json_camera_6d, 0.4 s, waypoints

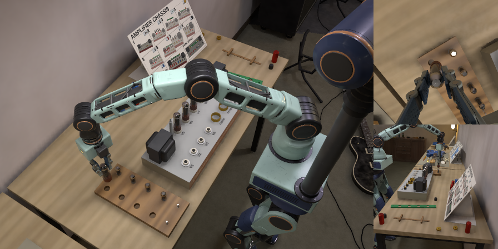R -295 152 1238, 0 62 79, 72 -54 43, 27. Base. Camera 2040, 0 -62 -79
{"arm": {"position": [-0.295, 0.152, 1.238], "rotation": [-0.691, -0.568, 0.447, 0.722, -0.544, 0.427], "gripper": 0.027}, "base": [0.000, 0.000, 0.000]}

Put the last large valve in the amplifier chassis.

{"arm": {"position": [-0.206, 0.012, 1.219], "rotation": [-0.569, -0.644, 0.512, 0.822, -0.451, 0.347], "gripper": 0.020}, "base": [0.000, 0.000, 0.000]}
